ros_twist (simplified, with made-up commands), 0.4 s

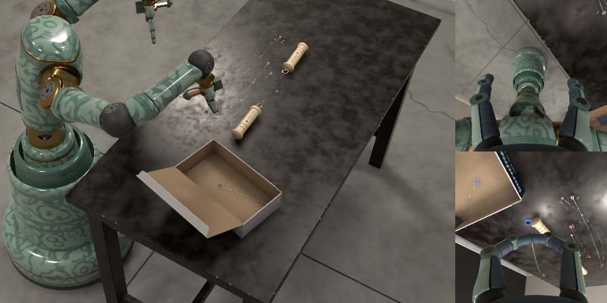R 470 -299 150, 18 -5 -98, -15 99 -8, 0, tips 0 -4 84, 0 3 84. L 358 -2 208, 0 0 -100, 0 -100 0, 83, tips 0 50 96, 0 -49 97. Camera 150 -1527 1477, 19 62 -76, 97 -25 3

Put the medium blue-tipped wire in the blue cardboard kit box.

right_twist: {linear: {x: -0.073, y: -0.092, z: 0.019}, angular: {x: 0.00, y: -0.13, z: -0.68}}
right_gripper: {position: 0.000}
right_thumb: {thumb_x: 0.000, thumb_y: 0.000, thumb_z: 0.000}
right_index: {index_x: 0.000, index_y: 0.000, index_z: 0.000}
left_twist: {linear: {x: 0.000, y: 0.000, z: 0.000}, angular: {x: 0.00, y: 0.00, z: 0.00}}
left_gripper: {position: 0.083}
left_thumb: {thumb_x: 0.000, thumb_y: 0.000, thumb_z: 0.000}
left_index: {index_x: 0.000, index_y: 0.000, index_z: 0.000}
